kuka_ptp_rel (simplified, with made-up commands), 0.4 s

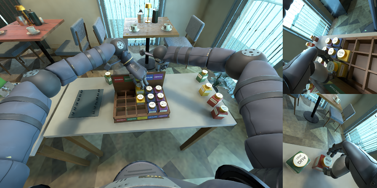R joints 92 26 -106 75 -122 70 -94, 692 -172 91, 0 0 -100, 89 -45 0, 40, tips 15 19 125, 24 74 126, 7 74 126, -10 40 66, -21 39 60. L joints 83 15 -83 66 118 -78 -85, 543 -30 125, 9 -11 -99, 64 77 -2, 29, tips 15 -25 124, 24 -70 125, 6 -70 125, -10 -42 56, -22 -42 51. Torso joints 672. Base. Head -5 51. Camera 127 -7 558, 63 -5 -78, -9 -100 0

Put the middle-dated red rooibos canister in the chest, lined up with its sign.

R: PTP_REL {A1 -0.45, A2 -0.23, A3 -0.13, A4 -0.56, A5 -0.21, A6 -0.45, A7 0.01}
R: GRIP(16.3)
R: SET_thumb({thumb_x 0.1, thumb_y -0.4, thumb_z -0.9})
R: SET_index({index_x 0.0, index_y -2.1, index_z 0.1})
R: SET_middle({middle_x 0.2, middle_y -6.3, middle_z 0.1})
L: PTP_REL {A1 -2.80, A2 -0.23, A3 -0.37, A4 -0.77, A5 -1.64, A6 1.45, A7 -1.74}
L: GRIP(14.5)
